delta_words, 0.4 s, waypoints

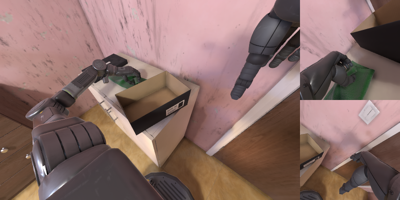R 167 140 166, 0 100 0, 68 0 73, 96, tips 15 -12 123, 21 106 124, 4 106 125, -13 107 122, -28 104 102. L -141 445 545, 37 92 11, -89 39 -25, 29, tips 15 -25 124, 21 -69 125, 4 -69 126, -12 -69 122, -28 -72 109. Camera 483, -8 76 65, 99 11 0

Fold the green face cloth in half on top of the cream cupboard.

R right 0 tipaway 0 L right 3 down 3 away 1 tipright 2 close 11t500495501i500507499m500506500r500507500l500507500
